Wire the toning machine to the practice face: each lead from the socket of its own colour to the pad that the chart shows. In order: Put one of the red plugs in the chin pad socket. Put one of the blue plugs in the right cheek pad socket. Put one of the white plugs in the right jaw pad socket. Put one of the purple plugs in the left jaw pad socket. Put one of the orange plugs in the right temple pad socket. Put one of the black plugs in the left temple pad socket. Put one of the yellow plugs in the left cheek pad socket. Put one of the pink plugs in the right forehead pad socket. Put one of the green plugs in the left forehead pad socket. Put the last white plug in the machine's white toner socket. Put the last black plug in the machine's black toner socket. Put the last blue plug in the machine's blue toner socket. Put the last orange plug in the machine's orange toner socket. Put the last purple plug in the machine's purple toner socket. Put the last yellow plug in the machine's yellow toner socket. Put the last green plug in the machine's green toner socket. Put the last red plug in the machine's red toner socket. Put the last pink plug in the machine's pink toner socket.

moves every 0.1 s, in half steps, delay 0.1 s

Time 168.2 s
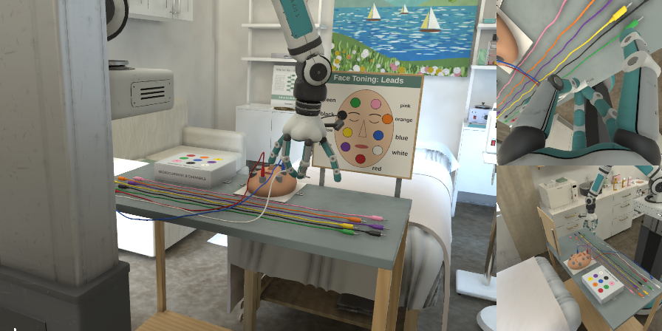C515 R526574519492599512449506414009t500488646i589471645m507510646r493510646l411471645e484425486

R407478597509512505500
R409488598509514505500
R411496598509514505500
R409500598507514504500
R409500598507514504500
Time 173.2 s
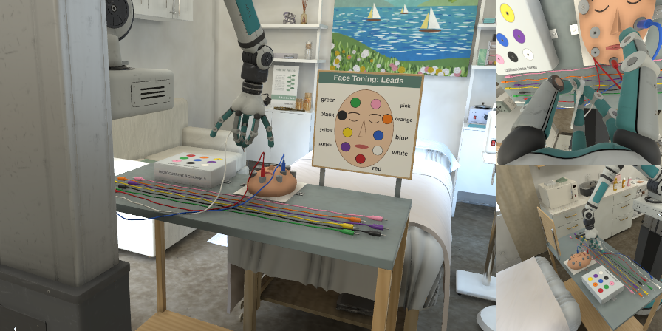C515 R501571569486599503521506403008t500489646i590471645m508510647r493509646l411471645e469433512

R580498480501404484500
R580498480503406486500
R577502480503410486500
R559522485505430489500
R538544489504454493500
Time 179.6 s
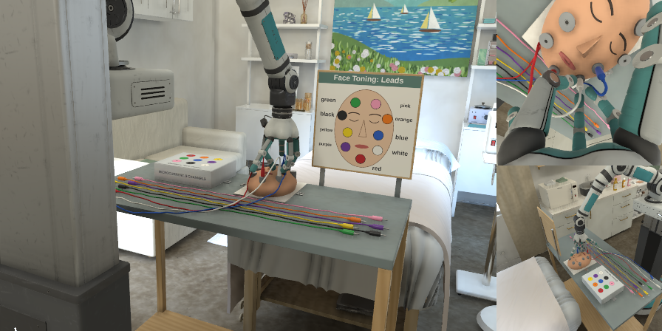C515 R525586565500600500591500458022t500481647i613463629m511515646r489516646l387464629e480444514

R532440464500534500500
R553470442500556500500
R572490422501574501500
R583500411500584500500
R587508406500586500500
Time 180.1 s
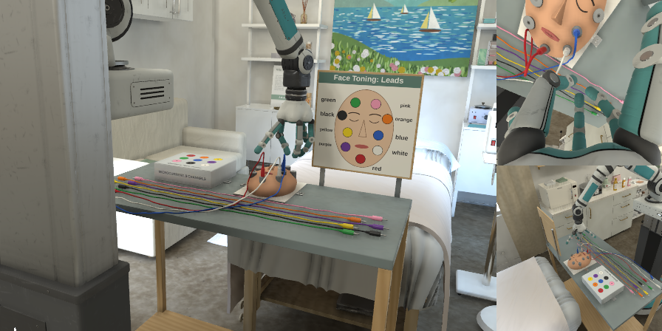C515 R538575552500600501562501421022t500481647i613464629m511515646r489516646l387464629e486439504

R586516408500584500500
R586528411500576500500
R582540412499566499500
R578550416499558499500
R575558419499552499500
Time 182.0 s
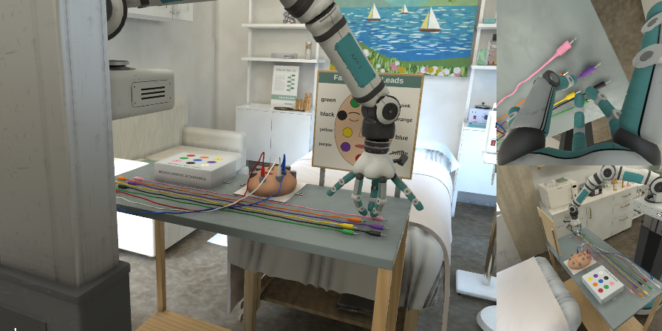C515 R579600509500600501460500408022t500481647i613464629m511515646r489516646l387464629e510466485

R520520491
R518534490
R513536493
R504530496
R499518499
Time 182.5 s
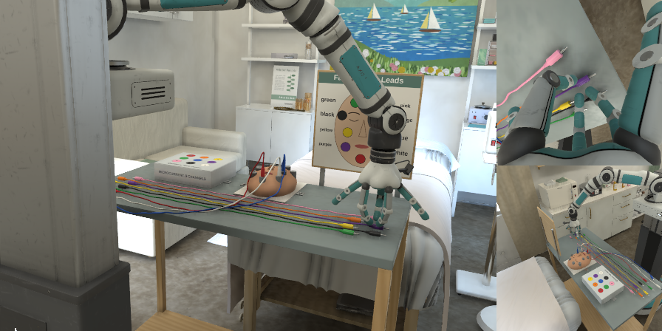C515 R583608508500600501460500408022t500481647i613464629m511515646r489516646l387464629e512476484

R496508499
hold
hold
Rt500503500m498498500r502498500
Rt500505500m497497500r502496500
Rr502496500
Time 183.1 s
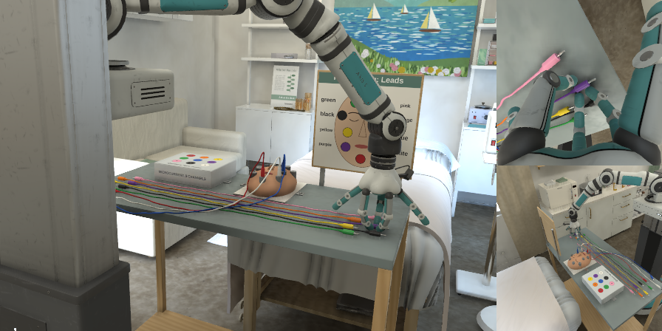C515 R583609508500600501460501408018t500484647i613464629m510514646r490514646l387464629e512476484

Rt500505500m497497500r502496500
Rt500505500m498496500r503496500
Rt500501500m498496500
Rt500502499m499498499r501498499
Rt500506496i496501504m498497497r503497497l504501504
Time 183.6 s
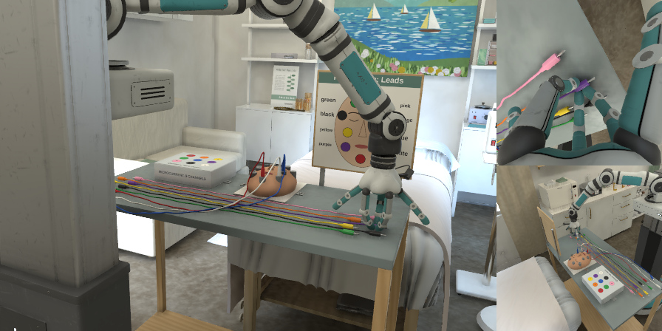C515 R583609508500600501460501408011t500487647i613464629m508511647r492511647l387464629e512476484

R497502500t500508495i494502505m497497496r503496496l506502505
Rt500508496i494502505m497495497r504495497l506502505
Ri494502505l506502505
Rt500506497i494502505l506502505
Ri494502505r503495497l506502505
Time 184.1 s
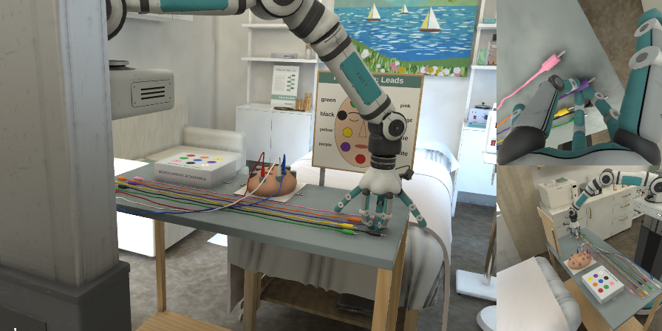C515 R583609508500600501460501408010t500488646i605466636m508511646r492511646l395466636e512477484

Ri494502504m497495497l506502504
hold
R497490497t500509495i497501502m495493496r504493496l503501502
R496470499i496501503l505501503
R486442506t500510495i495501503
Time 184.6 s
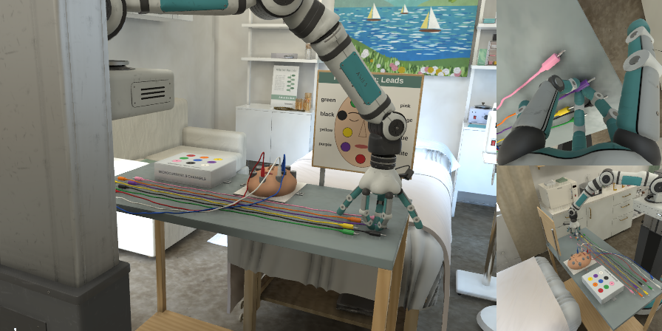C515 R583607508500600501460501408009t500488646i598468641m507511646r492511646l403468641e512474484

R469418518501502501500i499500501l503501502
R445410531504504504500
R423416545507506507500
R409426554509506508500i503499498r505492495
R404432557509506508500
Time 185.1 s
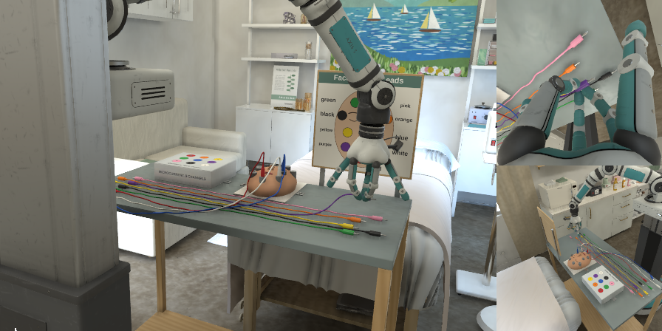C515 R568585517497600505456503410009t500489647i598468642m507511646r492511646l405469643e503450487

R401438560509508508500
R398446563509508508500
R394458564509510508500
R392468566507510507500
R390480566507512507500
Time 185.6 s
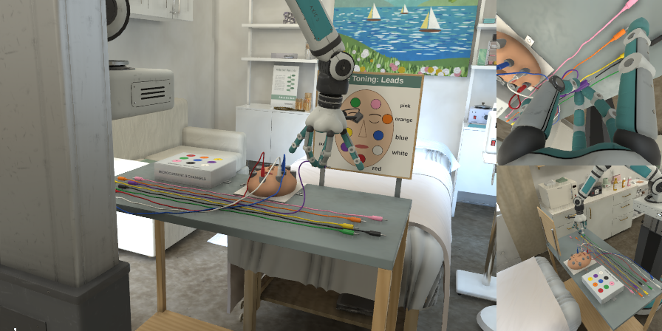C515 R540572535491599513449507414009t500489647i599467640m507511646r492511646l405469643e488433492

R388488567506512506500
R388494567507512504500
R388498567507512504500
R390498566507512504500
R390498566507512504500
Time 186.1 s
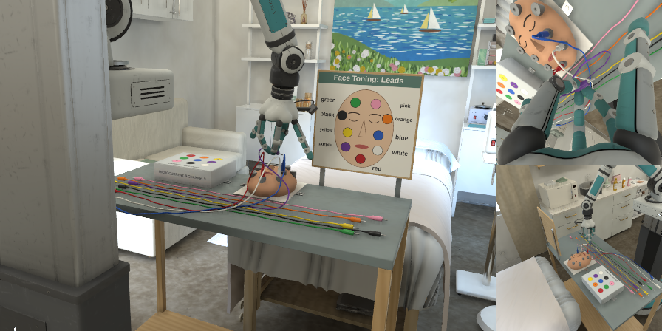C515 R510571554490598520439510422009t500489647i599467640m507511646r492511646l405469643e474426501

R390498566507514504500
R390498566507514504500
R397508564506512503500
R408528556504510504500
R429550542504506504500
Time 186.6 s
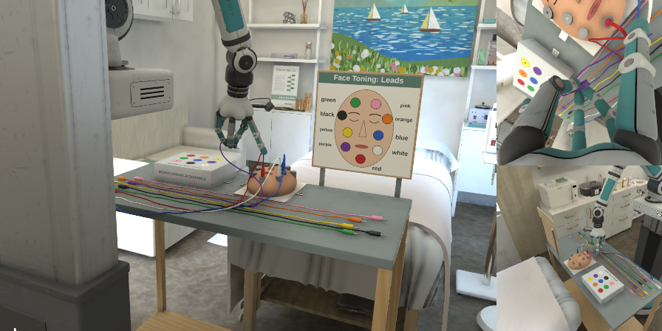C515 R481574572490596525430511430009t500489647i600467640m507511646r492511646l405469643e461426511

R458570526
R479572513
R489558506
R492536503
hold
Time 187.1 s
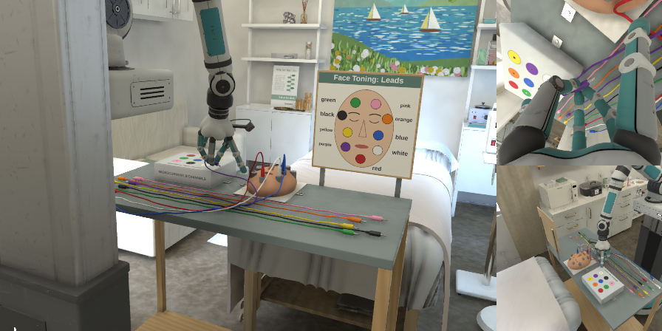C515 R474590576490596526429511431009t500489647i600467640m507511646r492511646l405469643e461437522

hold
hold
hold
hold
hold
R504500496
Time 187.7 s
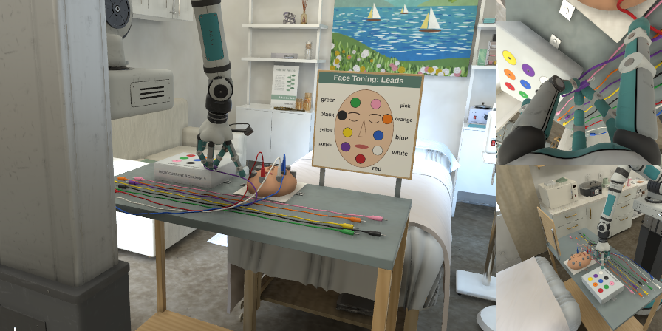C515 R474590576490596527429512431009t500489647i600467640m507511646r492511646l405469643e461438522

hold
hold
hold
R500510500t500508495m496494496r505494496l499500499
R499522504t500507496m497495497r504495497
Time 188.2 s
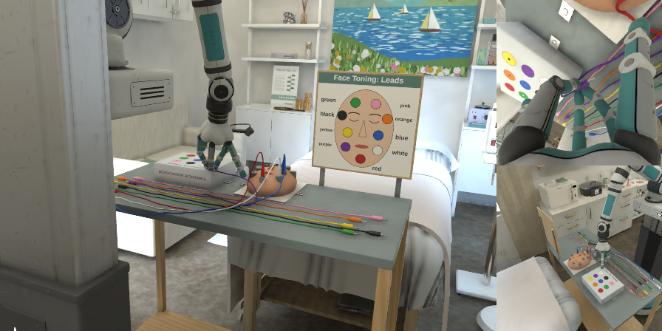C515 R474592576490596527429512431009t500489647i600467640m507511646r492511646l406469643e462438522

R499524504r503495497l500500499
R499520501t500506497l502500501
R499518501i501500499m498496498r503495498l503501501
R497520503t500505497r502496498l502501501
R496520504i502500498l500500499
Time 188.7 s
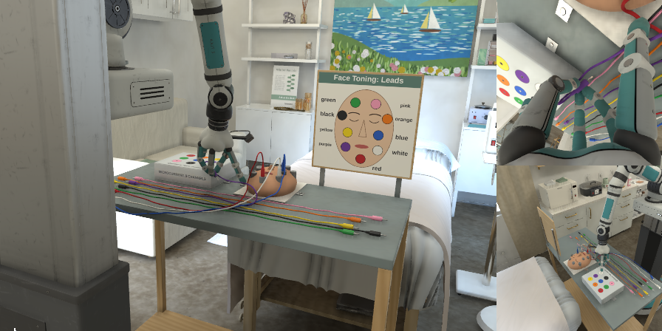C515 R474597578490596527429512431009t500488646i598468641m507510646r493511647l408470644e463443525

R497516503i504499497l498499499
R497508500l497499498
Rt500505498i506498496l497499499
hold
Rl498500499
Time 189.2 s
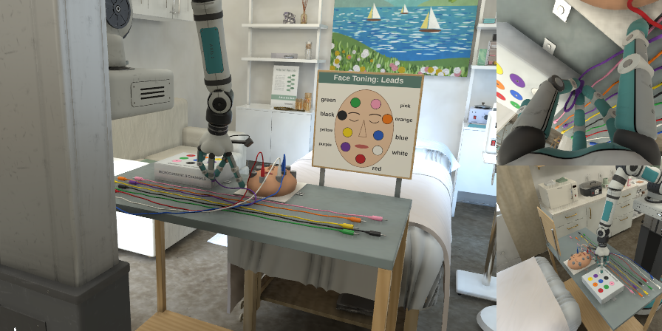C515 R474599578490596527429512431009t500488647i601467639m508509646r493511646l404469642e463445526

R497496497t500506497i503499498r502496498l499500499
R503482491t500509495i500500499m495495496r504493496l501500500
R507460484t500510494i499500501m494494496l504501502
R507424481t500510494i498500501l505501503
R507398481i499500500m495494496l505502503
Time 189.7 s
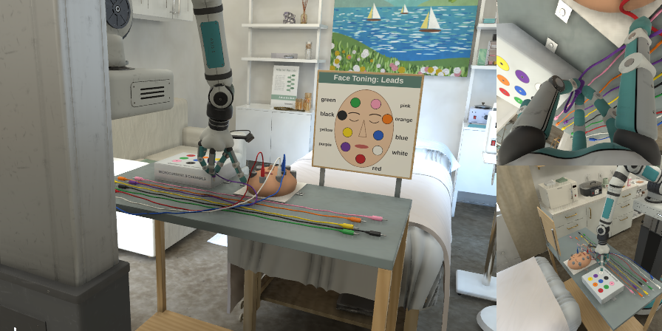C515 R475588576490596527429512431008t500489646i600467640m507509646r493511646l408470643e462438522

R508392486499494499500
R513406493497482497500i496502502
R528442497493456496500i494502504l502500501
R545476499489432495500i493502504
R557494499487414490500
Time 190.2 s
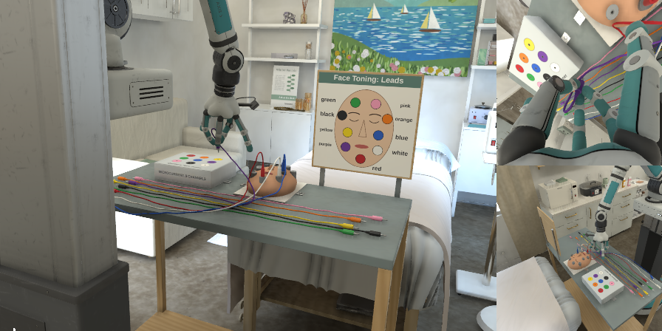C515 R481571574486597519454510412008t500489646i595469643m507509646r493511646l411471645e461427512

R561498497488406486500
R559498496491406483500i498501501
R558496495494406483500
R556498493497406483500
R554504493500412483500
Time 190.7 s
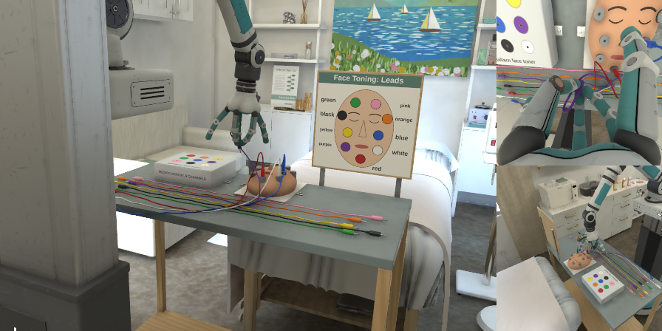C515 R499572573494600500548503412008t500489646i591470644m507509646r493511646l411471645e466433515

R542524496501430487500i498501501
R528544497503454491500
R513552498503476494500
R504544499
R499524499
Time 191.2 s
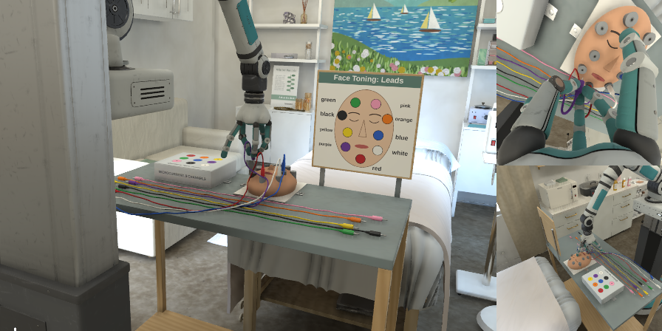C515 R504583573500600500572500431008t500489646i590471645m507509646r493511646l411471645e469440519

hold
R500498497
R500498497
R499500499
R499510501t500508496m496495497r504494497
R499520504t500507496m497496497
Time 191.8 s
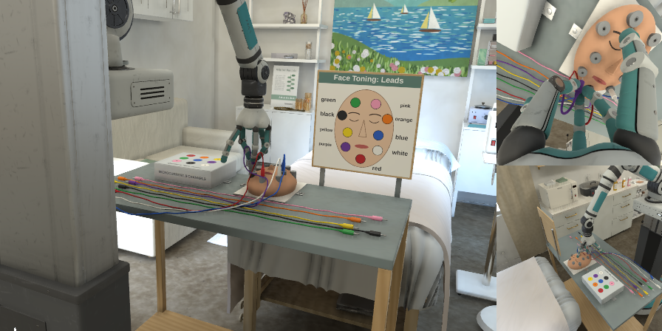C515 R504583573500600500572500431008t500489646i590471645m507509646r493511646l411471645e470441520

R499520501t500505497m498497498r503495497
R499514499t500504498i502499498r502496498l497499498
R503504500i505498497m498498499l495499497
R509500503i506498497r502497498l494498497
R510500504i506498497l494499497
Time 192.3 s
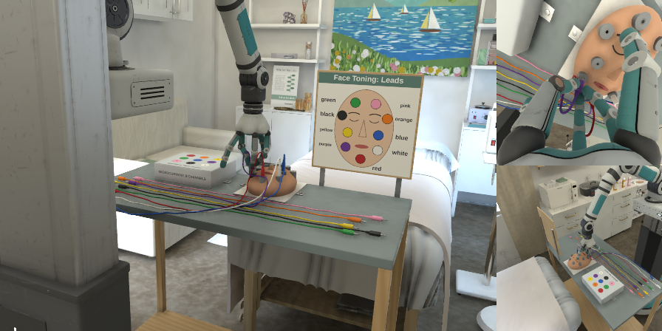C515 R504587574500600500572500430009t500488647i592470643m507510646r492511647l408470643e470444521

R510502504l496499498
Rm498497498
Rt500505497i500500499r503496497l500499500
Ri498500501l502500501
Ri498501501l503501501
Rt500508496i500500501m497495496r505493496l501501500
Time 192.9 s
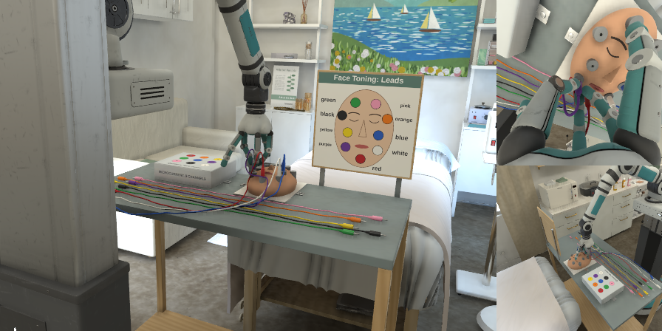C515 R506588575500600500572500430007t500489646i596469642m507509646r493511646l406469642e471445522

Rt500517489i502500499m492488490r510486490l498500499
R501498499t500527480i501500500m486481483r515479482l498500500
Rt500529477i497501501m485479482r517477480l502501501
R503498497i496501502l505502503
R501504496i496501502l504501502
R500512497t500523483i495501503m488483486r514480484l505501502
